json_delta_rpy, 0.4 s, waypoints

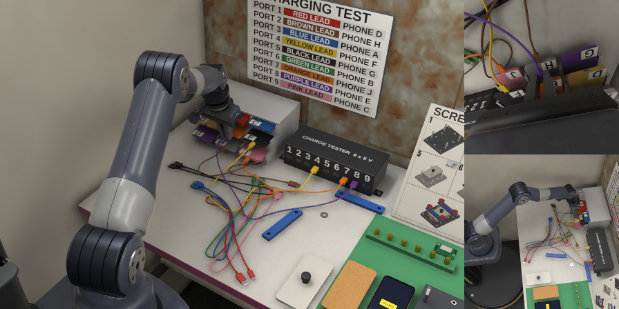R 694 181 69, 25 -1 -97, 1 100 -1, 11. Base. Camera -325 -537 980, 65 44 -62, 55 -83 -2

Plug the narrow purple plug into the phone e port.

{"arm": {"position": {"x": 7.3, "y": -1.6, "z": -4.1}, "rotation": {"roll": -0.2, "pitch": 0.5, "yaw": -0.5}, "grip": 0.00}, "base": {"forward": 0.1, "left": 0.1, "turn_left": 0.0}}
